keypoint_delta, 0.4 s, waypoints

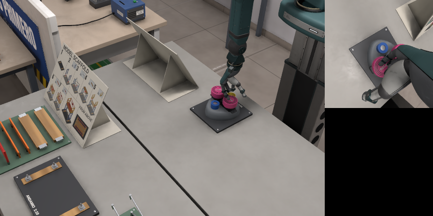R 323 1113 1358, 46 80 -39, -61 60 52, 52, tips 15 1 124, 15 92 125, 6 44 74. Base. Camera 1269, 0 66 75, 100 0 0

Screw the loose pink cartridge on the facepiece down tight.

R508499467543506655506506561i500500500m500500500
